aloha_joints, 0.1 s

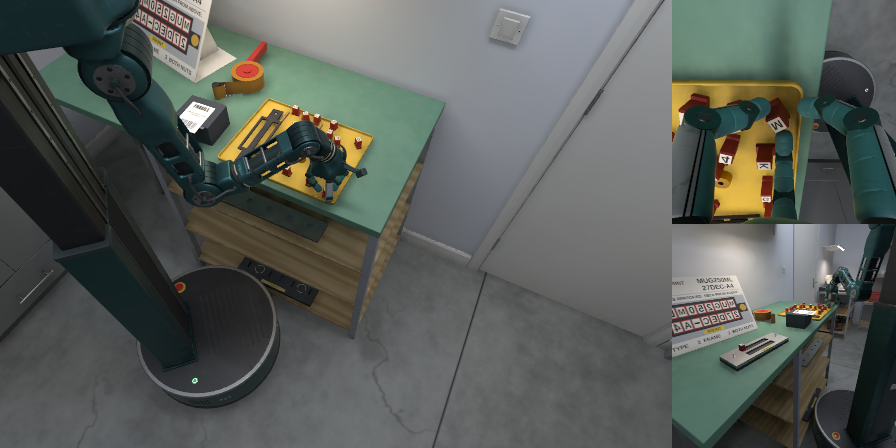R joints 8 6 116 15 -85 160, 457 -25 935, 0 0 -100, -96 -27 0, 31, tips 0 -24 152, 20 12 153, -21 12 152. Torso joints 756. Base. Camera 195 -702 1836, 23 52 -82, 94 -34 5
[0.142, 0.108, 2.028, 0.263, -1.483, 2.789, 0.21, 0.000, -0.024, 0.152, 0.020, 0.012, 0.153, -0.021, 0.012, 0.152, 0.756, 0.000, 0.000, 0.000]

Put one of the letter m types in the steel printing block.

[0.142, 0.107, 2.028, 0.264, -1.481, 2.789, 0.18, 0.000, -0.022, 0.152, 0.017, 0.011, 0.153, -0.019, 0.011, 0.153, 0.756, 0.000, 0.000, 0.000]
